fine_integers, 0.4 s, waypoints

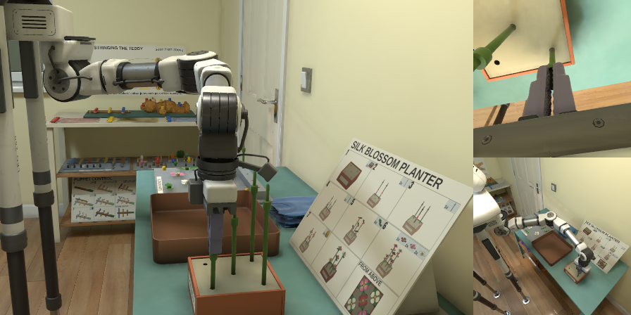R 540 -535 142, -2 0 -100, 1 -100 0, 5. Base. Camera 434 -1248 466, 19 95 -23, 98 -19 2
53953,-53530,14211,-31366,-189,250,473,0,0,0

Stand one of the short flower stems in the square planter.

53964,-53533,13596,-31369,-191,247,1973,-6,2,0
